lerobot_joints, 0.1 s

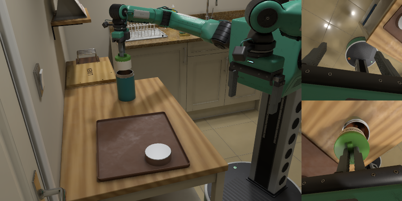R joints 128 79 -114 98 -82 103 72, 501 -548 261, 0 0 -100, -81 -59 0, 11. L joints 127 46 -109 93 -65 97 -136, 587 283 347, 0 0 -100, 0 -100 0, 110. Torso joints 615. Base. Camera 1133 643 661, -49 -74 -45, -82 57 -4
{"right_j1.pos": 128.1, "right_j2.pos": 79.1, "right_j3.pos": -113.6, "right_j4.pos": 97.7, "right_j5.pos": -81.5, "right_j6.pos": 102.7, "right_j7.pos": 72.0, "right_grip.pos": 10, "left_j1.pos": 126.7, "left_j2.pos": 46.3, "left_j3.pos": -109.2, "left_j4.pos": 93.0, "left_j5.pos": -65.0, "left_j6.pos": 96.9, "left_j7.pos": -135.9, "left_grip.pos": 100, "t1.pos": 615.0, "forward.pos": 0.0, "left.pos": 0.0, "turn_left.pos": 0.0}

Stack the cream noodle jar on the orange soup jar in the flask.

{"right_j1.pos": 128.1, "right_j2.pos": 81.1, "right_j3.pos": -113.3, "right_j4.pos": 97.8, "right_j5.pos": -82.7, "right_j6.pos": 103.3, "right_j7.pos": 69.7, "right_grip.pos": 0, "left_j1.pos": 126.7, "left_j2.pos": 46.3, "left_j3.pos": -109.2, "left_j4.pos": 93.0, "left_j5.pos": -65.0, "left_j6.pos": 96.9, "left_j7.pos": -136.0, "left_grip.pos": 100, "t1.pos": 615.1, "forward.pos": 0.0, "left.pos": 0.1, "turn_left.pos": 0.0}
